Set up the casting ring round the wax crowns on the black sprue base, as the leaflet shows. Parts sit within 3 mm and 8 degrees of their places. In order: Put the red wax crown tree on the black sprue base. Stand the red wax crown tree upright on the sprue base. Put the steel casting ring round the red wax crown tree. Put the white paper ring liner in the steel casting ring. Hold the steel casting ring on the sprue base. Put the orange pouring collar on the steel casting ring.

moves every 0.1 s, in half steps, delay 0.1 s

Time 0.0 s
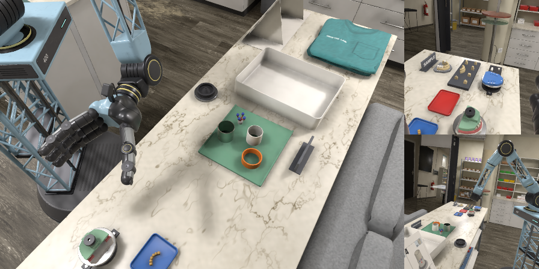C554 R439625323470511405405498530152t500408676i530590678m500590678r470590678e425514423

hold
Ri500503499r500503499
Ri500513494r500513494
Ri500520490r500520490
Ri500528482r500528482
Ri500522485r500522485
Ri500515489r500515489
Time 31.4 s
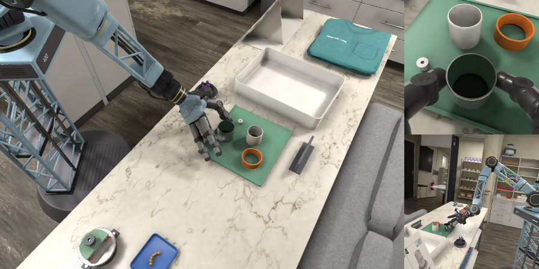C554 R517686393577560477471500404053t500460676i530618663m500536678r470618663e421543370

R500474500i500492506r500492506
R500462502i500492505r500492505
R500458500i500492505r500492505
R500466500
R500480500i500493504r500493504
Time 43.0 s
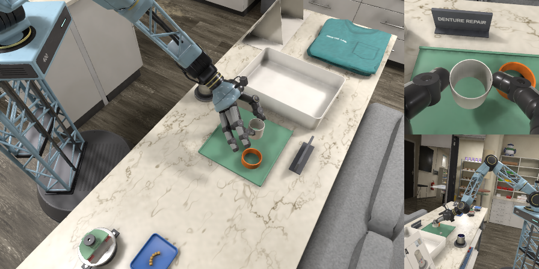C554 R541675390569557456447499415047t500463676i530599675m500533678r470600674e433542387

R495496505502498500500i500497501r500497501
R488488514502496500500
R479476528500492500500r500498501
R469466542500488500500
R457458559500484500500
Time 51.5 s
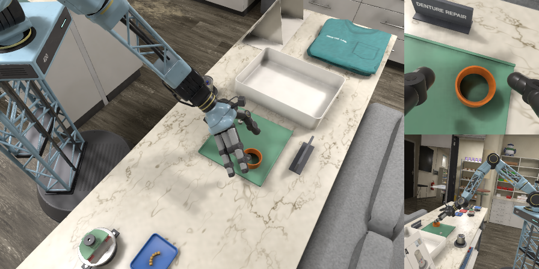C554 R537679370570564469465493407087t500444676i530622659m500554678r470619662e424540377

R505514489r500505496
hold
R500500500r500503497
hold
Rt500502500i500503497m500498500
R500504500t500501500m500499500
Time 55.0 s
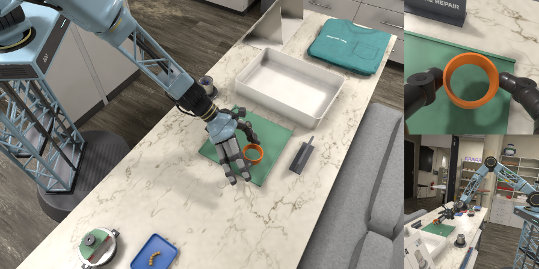C554 R537683368570564467464492407061t500456676i530608670m500541678r470611668e426542377

Ri500495503r500496502
Ri500497502
R500498500r500498501
Ri500499500r500497502
hold
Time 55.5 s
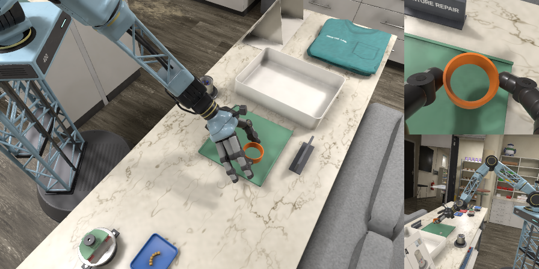C554 R537682368569564467464492407061t500456676i530604672m500541678r470605672e426542377

R497496503
R493490511i500497501r500499500
R488480526500496500500
R481468543500494500500
R473458561500492500500r500498501
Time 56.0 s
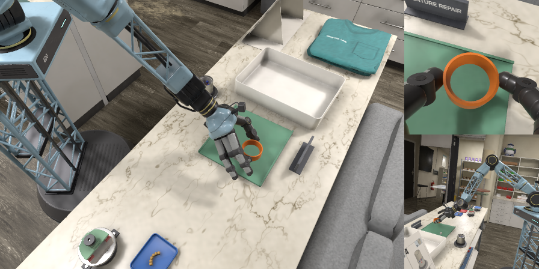C554 R535679372570564468465492407061t500456676i530600673m500541678r470602673e424538379

R464450580500490500500
R457452592500488500500
R454458596500486500500
R453468600500484500500e477462519
R452478604500484500500
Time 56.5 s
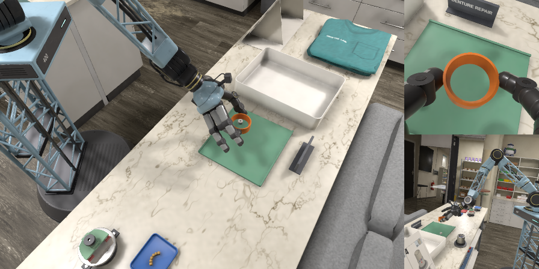C554 R525668393573564475474492404061t500456676i530600674m500541678r470600674e418525386

R452488606500482500500
R451496607502482500500
R450502603502482500500
R450506603500480500500
R450510603500480500500
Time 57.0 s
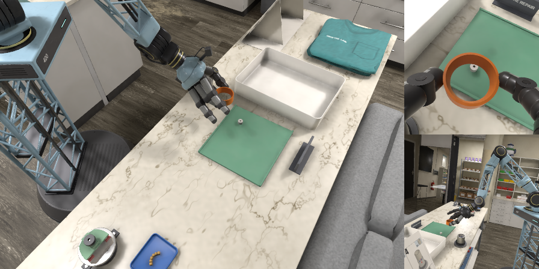C554 R512666420576564487489492401061t500456676i530600674m500541678r470600674e418521391

R452512606500480500500
R456514594502482500500
R462514581502484500500
R471512561502486500500
R482508541500490500500
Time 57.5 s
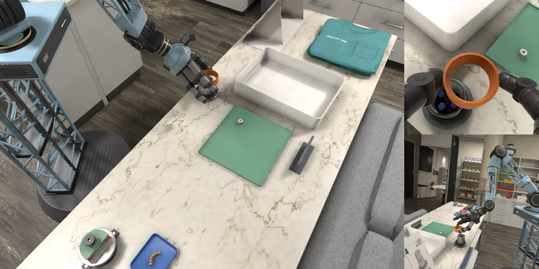C554 R501669444577564499505492400061t500456676i530600674m500541678r470600674e423523396

R490506522
hold
hold
hold
R500500500
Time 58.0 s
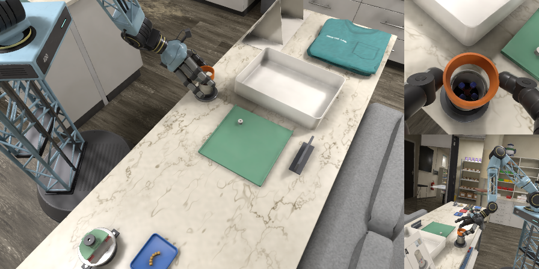C554 R499670448577564501508492401061t500456676i530600674m500541678r470600674e425524397

hold
R498504500
R498508500
R500512500
R500512500
R500512500
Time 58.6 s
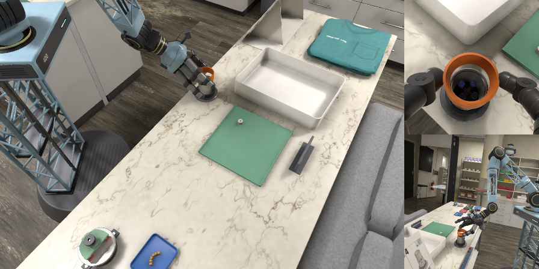C554 R499672448577564501508492401061t500456676i530600674m500541678r470600674e426526396

R498510501
R500510502
R500512500
R500512500
R500512500e508518485
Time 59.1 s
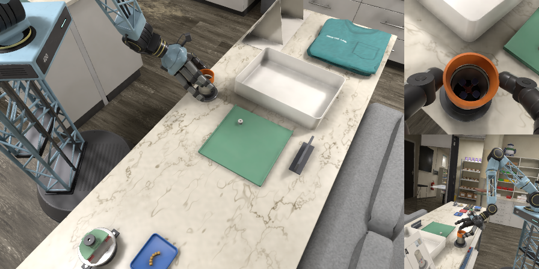C554 R499675448577564501508492401061t500456676i530600674m500541678r470600674e428529395

R500510500e507518487
R499510498e506514491
R500506500e505506497
Re502504499
R500500500
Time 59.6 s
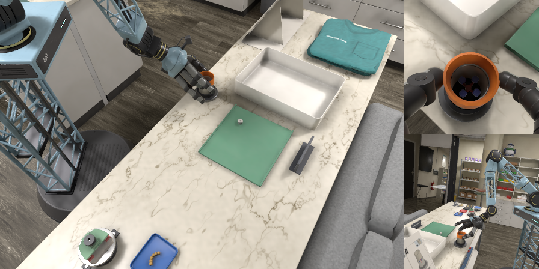C554 R499677448577564501508492401061t500456676i530600674m500541678r470600674e429532393

hold
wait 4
Rt500503500m500495499
R500500500500498500500t500501500m500499500
Rt500499500m500501500
hold
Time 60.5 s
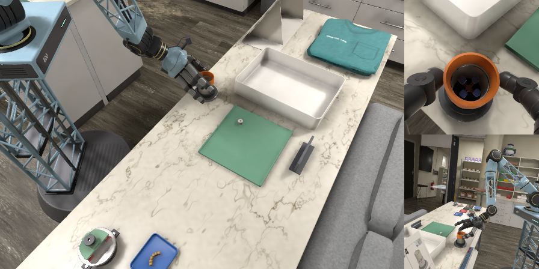C554 R499677448577564502509492401063t500456676i530600674m500542678r470600674e429532393

Rt500499500m500501500
Rt500498500m500501500
Rt500495500m500504500
R500498500t500491500i500511494m500508500r500511493
R500492500t500489500i500518489m500511500r500516490
R498482500t500489500i500519488m500511500r500516490
R498470500t500493500i500514490r500514490
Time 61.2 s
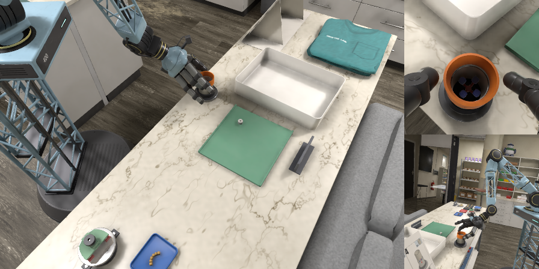C554 R499676448577564502509492401084t500445676i530615665m500553678r470614666e428530393

R496458501i500508493r500510492
R485448501i500504496r500507494
R475442500i500503497
R471446499i500503497r500502498
R473456500i500503497r500502499
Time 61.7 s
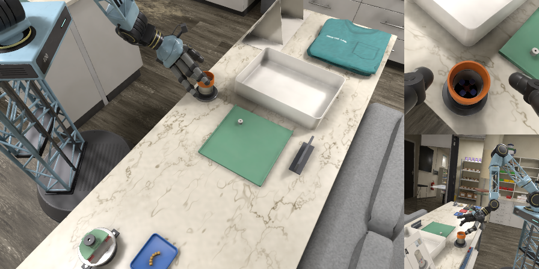C554 R495663448577564502509492401091t500442676i530620661m500556678r470623658e417517397

R480470499i500503497
R485480501i500503497
Ri500503497
hold
R500500498i500503497
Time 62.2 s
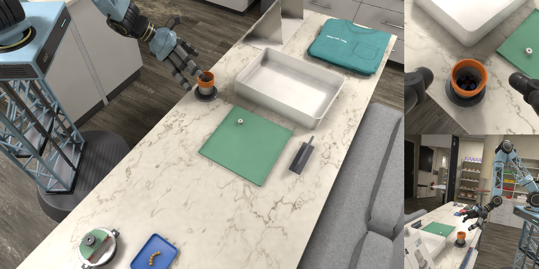C554 R492658448577564502509492401091t500442676i530617664m500556678r470625657e413512399

hold
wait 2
Ri500506495
hold
hold
Ri500505496
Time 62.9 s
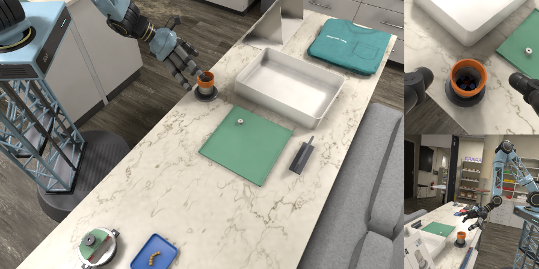C554 R492658448577564502509492401091t500442676i530618663m500556678r470625657e412512399

Ri500505496
Ri500505496
Ri500504496
Ri500503497
hold
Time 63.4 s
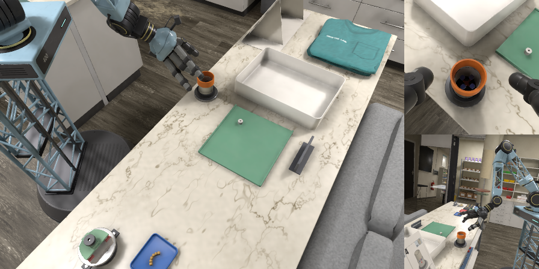C554 R492658448577564502509492401091t500442676i530623659m500556678r470625657e412512399

hold
hold
hold
hold
hold
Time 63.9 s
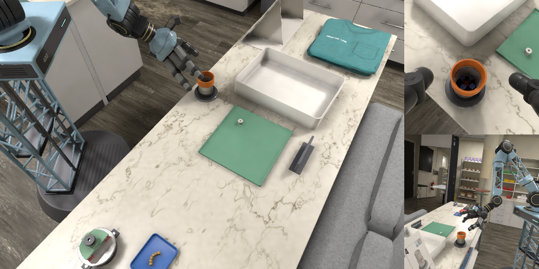C554 R492658448577564502509492401091t500442676i530624657m500556678r470625657e412512399

done
